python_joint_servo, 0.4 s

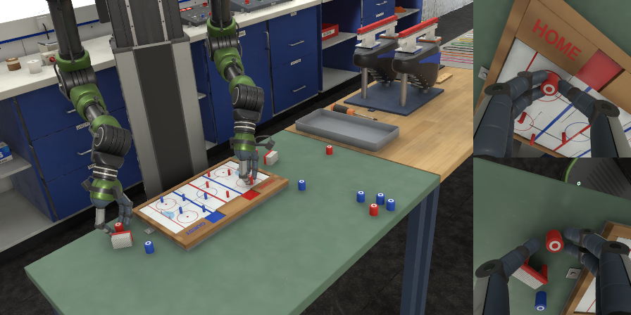R joints -12 -23 106 -34 -65 -114, 342 -216 24, -4 4 -100, -71 70 6, 31, tips 0 -25 145, 12 23 146, -12 23 147. L joints -5 -31 114 22 -54 142, 291 175 42, -8 4 -100, 82 -57 -8, 11, tips 0 14 145, 12 -14 146, -12 -14 146. Torso joints 709. Base. Camera 1386 -126 693, -86 21 -46, 29 95 -10
right.servo_j([-0.206, -0.394, 1.842, -0.585, -1.130, -1.990])
right.gripper.move(0.031)
right.move_thumb(0.000, -0.025, 0.145)
right.move_index(0.012, 0.023, 0.146)
right.move_middle(-0.012, 0.023, 0.147)
left.servo_j([-0.082, -0.549, 1.991, 0.380, -0.934, 2.476])
left.gripper.move(0.011)
left.move_thumb(0.000, 0.014, 0.145)
left.move_index(0.012, -0.014, 0.146)
left.move_middle(-0.012, -0.014, 0.146)
torso.move(0.709)
base.move(0.000, 0.000, 0.000)

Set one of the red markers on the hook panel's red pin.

right.servo_j([-0.210, -0.395, 1.839, -0.588, -1.129, -1.983])
right.gripper.move(0.016)
right.move_thumb(0.000, -0.016, 0.145)
right.move_index(0.012, 0.016, 0.146)
right.move_middle(-0.012, 0.015, 0.147)
left.servo_j([-0.081, -0.548, 1.988, 0.381, -0.933, 2.475])
left.gripper.move(0.016)
left.move_thumb(0.000, 0.017, 0.145)
left.move_index(0.012, -0.017, 0.146)
left.move_middle(-0.012, -0.017, 0.146)
